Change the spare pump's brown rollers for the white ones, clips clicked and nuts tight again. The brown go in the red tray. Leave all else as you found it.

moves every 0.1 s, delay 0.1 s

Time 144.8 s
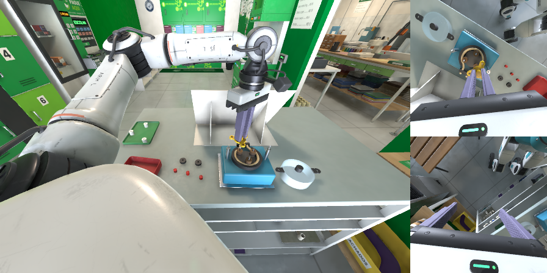C539 R615550220500600500434500575128e593499150 L525575341500600500424501435016e447516343 E548539

L449509514500488501500e452516495
L450512514500489501500e454520493
L451516514499490501500e455522490
L452518514499490501500
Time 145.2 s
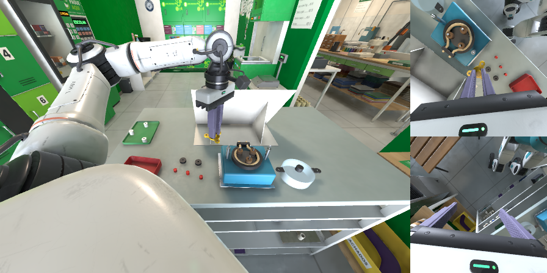C539 R615549220500600500434500575128e593498150 L502579348501600500437501422016e426524340 E548539

L452520513500490501500
L453522513501491501500
L454524513500491501500
L455525513500490501500
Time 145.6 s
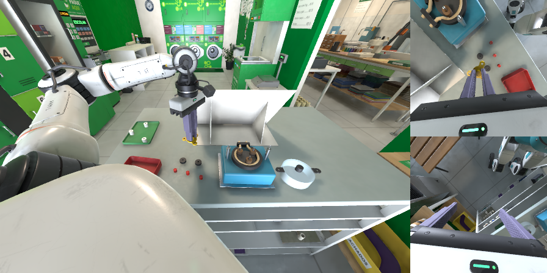C539 R615549220500600500434500575128e594498150 L482588354500600500449500414016e409537332 E548539

L456528512500489501500
L458530512501488500500
L461533511501487500500
L466534509500487501500e484517479
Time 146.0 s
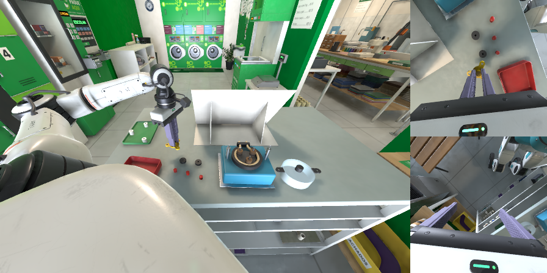C539 R615549220500600500434500575128e594498150 L462601359501600500465500406016e397547321 E548539

L477530507500488501500
L488523504501490500500
L495514501501494500500
L499506500500498500510
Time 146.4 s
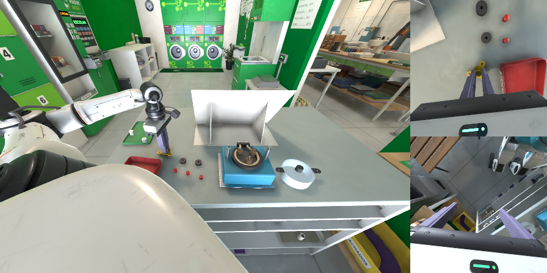C539 R615550220500600500434500575128e594498150 L453613362500600500481500402016e394550316 E548539

L500502500500500500509
hold
hold
L500500500
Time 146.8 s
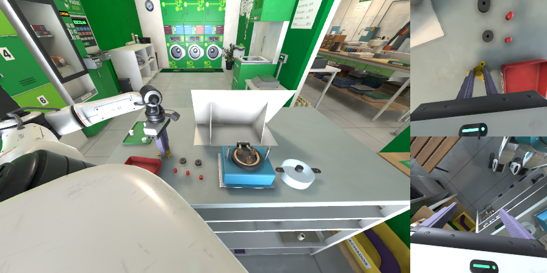C539 R615550220500600500434500575128e594498150 L454614362500600500482500402025e394550316 E548539

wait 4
L500498500
L501495500500500500508
L508486498
L518476495
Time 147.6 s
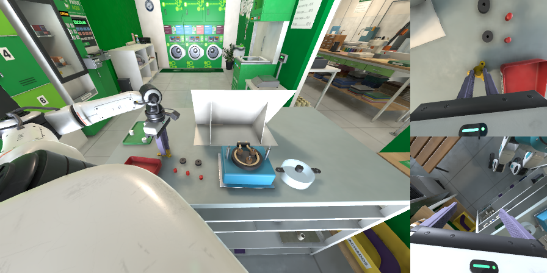C539 R615550220500600500434500575128e594498150 L455611362500600500482500402025e394550317 E548539

L530470493
L539469490
L544469489
L546471488
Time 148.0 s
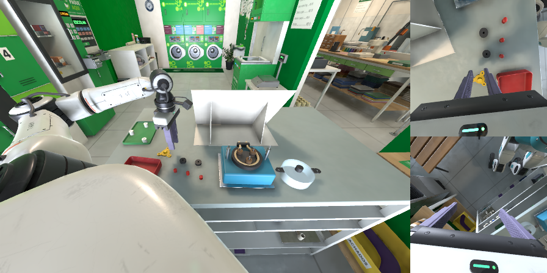C539 R615550220500600500434500575128e594498150 L471598357500600501482501402033e403542327 E548539

L547473488
L548474488
L549476488e538469520
L549478487
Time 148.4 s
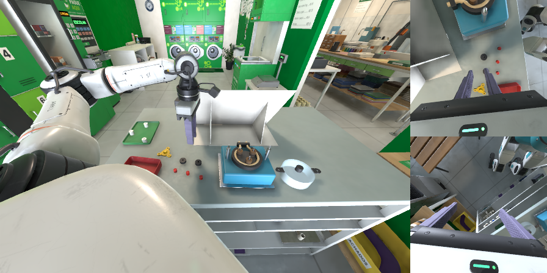C539 R615550220500600500434500575128e594498150 L492586352499600500482500402033e419529338 E548539

L550480487
L551484487
L553488487
L552494487e548481504
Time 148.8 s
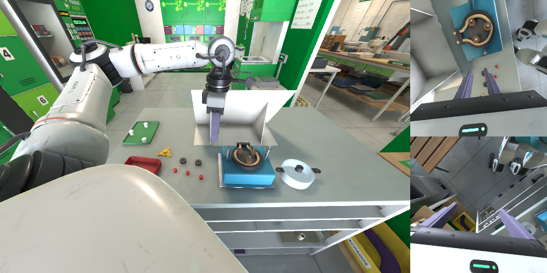C539 R615549220500600500434500575128e593498150 L514579346499600500482500402033e440518343 E548539

L547504489e543488502
L538514491e535496501
L524522494
L512525498
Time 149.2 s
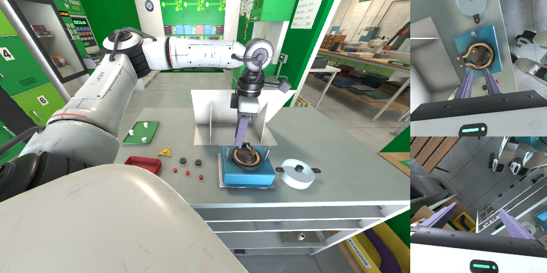C539 R615549220500600500434500575128e593498150 L531583341499600500482500402033e456515343 E548539

L504518500
L501508500500500499500
hold
hold
